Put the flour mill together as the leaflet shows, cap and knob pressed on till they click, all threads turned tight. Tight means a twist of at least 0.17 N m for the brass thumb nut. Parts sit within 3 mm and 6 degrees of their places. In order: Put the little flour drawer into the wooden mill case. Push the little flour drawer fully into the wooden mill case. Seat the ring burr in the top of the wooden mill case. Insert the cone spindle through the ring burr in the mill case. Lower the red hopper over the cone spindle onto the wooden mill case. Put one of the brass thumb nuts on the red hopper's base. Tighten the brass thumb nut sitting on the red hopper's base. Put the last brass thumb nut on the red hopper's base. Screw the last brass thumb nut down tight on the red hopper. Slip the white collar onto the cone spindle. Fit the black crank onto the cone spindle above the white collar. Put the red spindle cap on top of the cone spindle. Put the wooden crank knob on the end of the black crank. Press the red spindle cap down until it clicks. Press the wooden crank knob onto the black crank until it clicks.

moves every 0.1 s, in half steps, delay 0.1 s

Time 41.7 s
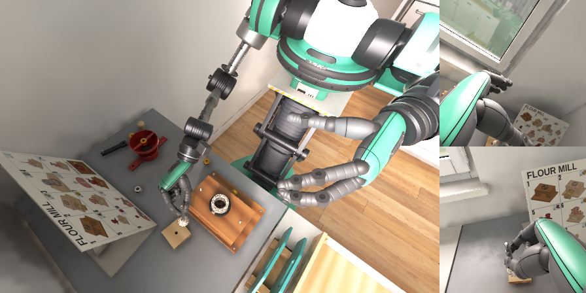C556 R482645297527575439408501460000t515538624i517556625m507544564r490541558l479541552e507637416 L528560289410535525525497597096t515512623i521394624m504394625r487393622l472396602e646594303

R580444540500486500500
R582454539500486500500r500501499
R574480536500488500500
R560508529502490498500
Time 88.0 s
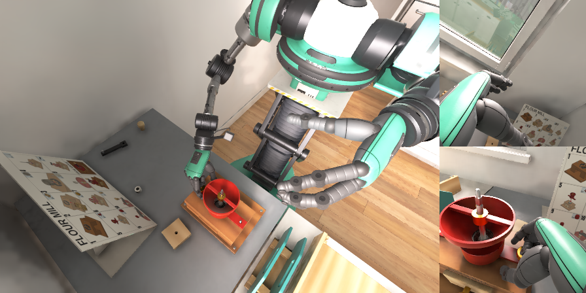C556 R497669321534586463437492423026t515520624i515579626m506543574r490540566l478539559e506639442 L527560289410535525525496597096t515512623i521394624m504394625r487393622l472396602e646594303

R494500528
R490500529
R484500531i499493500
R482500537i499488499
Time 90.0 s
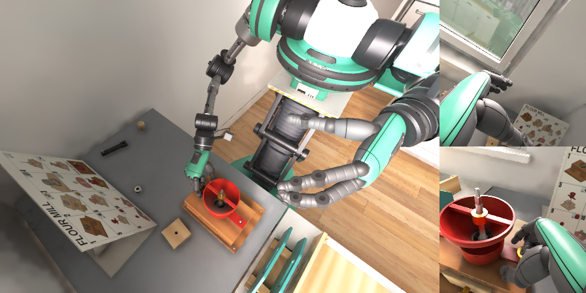C556 R497669321534586463437492423026t515520624i515579626m506543574r490540566l478539559e506640442 L527560289410535525525496597096t515512623i521394624m504394625r487393622l472396602e646594303

R494500528
R488502529
R482502531i499493499
R482502535i499488499
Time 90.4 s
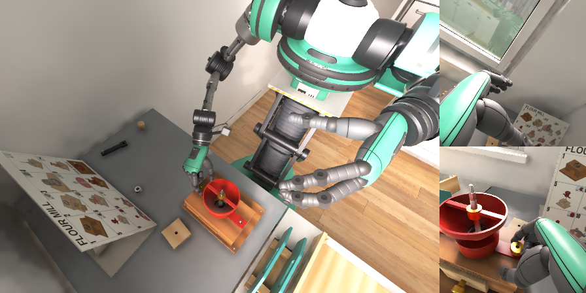C556 R495668325534586463437491423027t515520624i516582626m506543574r490540566l478539559e505638447 L528560289410535525525496597096t515512623i521394624m504394625r487393622l472396602e646594303

R490500539i499484498
R500500538i501482498
R513500523i502486498
R519500509i500499500
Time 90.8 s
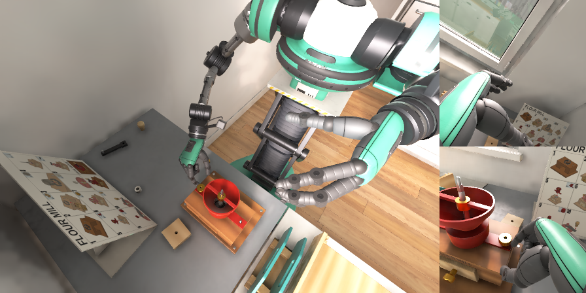C556 R492669332534586463436492423022t515520624i515571625m506543574r490540566l478539559e504637453 L527560290410535525525497597096t515512623i521394624m504394625r487393622l472396602e646594303

R515500489i500505501
R509502475
R506500472
R514500471i500506501
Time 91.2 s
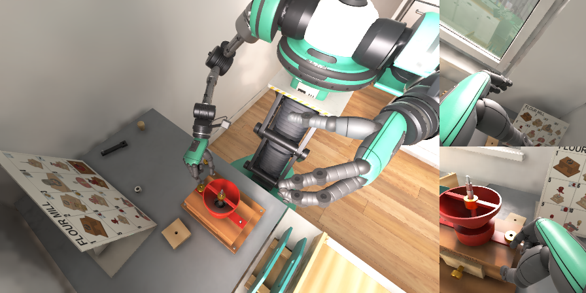C556 R495669331534587463436492423020t515520624i515568624m506543574r490540566l478539559e505638452 L528560289410535525525497597096t515512623i521394624m504394625r487393622l472396602e646594303

R520500465i500511502
R516500461i499516503
R508502460i499519503
R498506466i498519502
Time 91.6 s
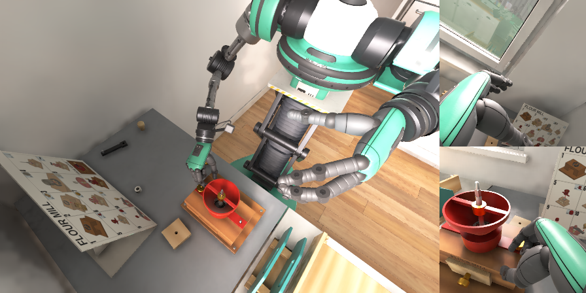C556 R499668326534586462436491423018t515521624i516564624m506543574r490540566l478539559e507640447 L528559290410535525525497597096t515512623i521394624m504394625r487393622l472396602e646594303

R487502479i499507500
R481498491i500496500
R488498499i500493500
R496498500500500500500
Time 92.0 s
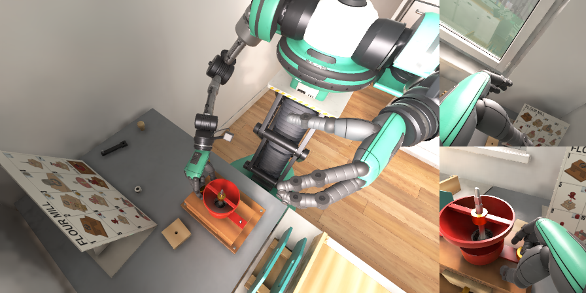C556 R497669320534586463437492423026t515520624i515579626m506543574r490540566l478539559e506640442 L527560289410535525525496597096t515512623i521394624m504394625r487393622l472396602e646594303

hold
hold
hold
hold
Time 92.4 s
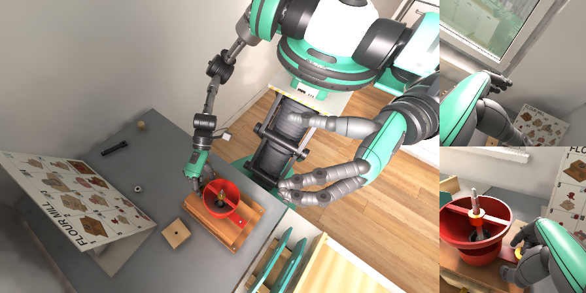C556 R496669321534586463437492423023t515520624i515574626m506543574r490540566l478539559e506640442 L528560289410535525525497597096t515512623i521394624m504394625r487393622l472396602e646594303

R499498514
R497498524
R494500528
R488500529i500498499
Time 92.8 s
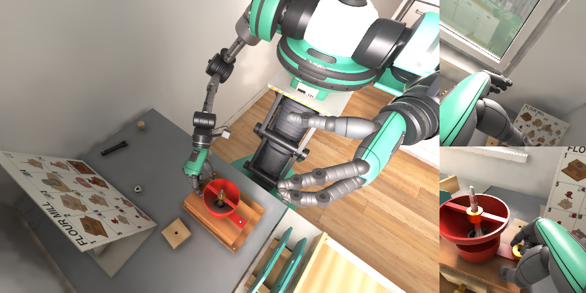C556 R496669323534586463436492423024t515520624i515575626m506543574r490540566l478539559e506639444 L528560289410535525525497597096t515512623i521394624m504394625r487393622l472396602e646594303

R482500533i500493499
R482500535i499488498
R490500539i500483498
R500500536i501482498
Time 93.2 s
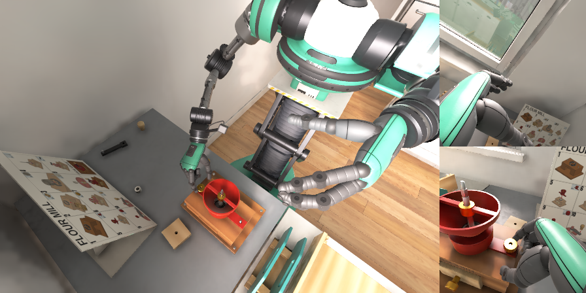C556 R493669328534586463437492423028t515520624i514584626m506543574r490540566l478539559e504638449 L527560289410535525525496597096t515512623i521394624m504394625r487393622l472396602e646594303

R513500523i502487499e497494524
R519500509i500500501
R515500489i500505501
R509500473i499506501
